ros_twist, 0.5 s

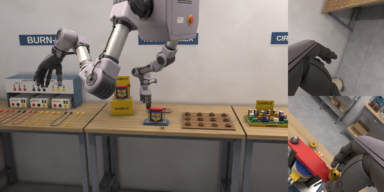R 395 -365 121, 0 0 -100, -67 74 0, 28, tips 15 25 125, 22 68 125, 5 68 125, -11 40 66, -27 38 59. L 361 395 415, -16 28 -95, -99 -2 16, 96, tips 15 12 123, 26 -105 124, 5 -106 125, -16 -106 122, -40 -102 103. Base. Camera -731 1126 686, 59 -76 -26, -79 -61 -2

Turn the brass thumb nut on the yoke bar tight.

right_twist: {linear: {x: 0.000, y: 0.000, z: 0.001}, angular: {x: 0.00, y: 0.01, z: -0.13}}
right_gripper: {position: 0.019}
right_thumb: {thumb_x: 0.000, thumb_y: 0.012, thumb_z: 0.000}
right_index: {index_x: 0.001, index_y: -0.009, index_z: 0.000}
right_middle: {middle_x: 0.000, middle_y: -0.010, middle_z: 0.000}
right_ring: {ring_x: 0.000, ring_y: 0.000, ring_z: 0.000}
right_little: {little_x: 0.000, little_y: 0.000, little_z: 0.000}
left_twist: {linear: {x: 0.000, y: 0.000, z: 0.000}, angular: {x: 0.00, y: 0.00, z: 0.00}}
left_gripper: {position: 0.096}
left_thumb: {thumb_x: 0.000, thumb_y: 0.000, thumb_z: 0.000}
left_index: {index_x: 0.000, index_y: 0.000, index_z: 0.000}
left_middle: {middle_x: 0.000, middle_y: 0.000, middle_z: 0.000}
left_ring: {ring_x: 0.000, ring_y: 0.000, ring_z: 0.000}
left_little: {little_x: 0.000, little_y: 0.000, little_z: 0.000}
cmd_vel: {linear: {x: 0.000, y: 0.000}, angular: {z: 0.000}}
